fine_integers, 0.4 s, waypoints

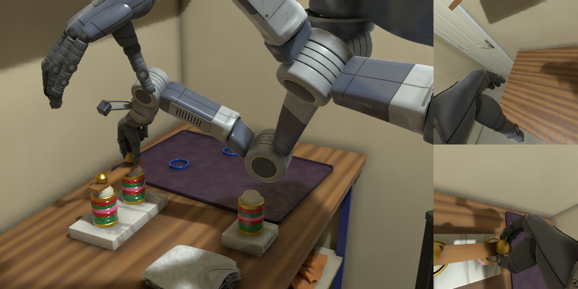R 409 -598 156, -1 0 -100, 22 -97 0, 27, tips 14 25 124, 24 67 125, 6 67 125, -10 43 56, -22 42 51. L 512 -39 508, 0 0 -100, -100 0 0, 96, tips 15 12 123, 21 -106 124, 4 -106 125, -13 -107 122, -28 -104 102. Base. Camera 571 643 721, -27 -88 -40, -95 30 -1
40929,-59758,15616,-31176,-3525,97,2686,1436,2546,12413,2389,6730,12516,595,6734,12523,-1028,4321,5580,-2208,4188,5078,51247,-3897,50841,22204,-22222,-57,9600,1509,1202,12308,2108,-10567,12423,400,-10621,12530,-1251,-10689,12155,-2812,-10439,10221,0,0,0

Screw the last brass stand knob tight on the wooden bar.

41018,-59781,15508,-26626,-16524,37,2836,1436,2446,12413,2389,6830,12516,595,6779,12545,-1028,4321,5880,-2208,4088,5178,51278,-3897,50855,22205,-22214,-42,9600,1509,1202,12308,2107,-10567,12423,400,-10621,12530,-1251,-10689,12155,-2812,-10439,10221,11,-3,-1
